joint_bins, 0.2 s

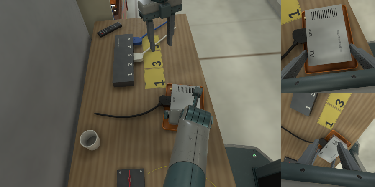R joints 122 54 -112 100 -64 89 -76, 571 -338 251, -6 12 -99, -88 -47 -1, 58. L joints 96 10 -111 113 -101 40 15, 462 -160 41, -2 -49 -87, -100 4 0, 128. Torso joints 683. Camera 552 171 712, 13 -53 -84, -99 -12 -7

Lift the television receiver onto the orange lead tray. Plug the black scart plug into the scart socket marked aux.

128 128 128 128 128 128 128 115 138 134 136 134 143 134 122 255 128
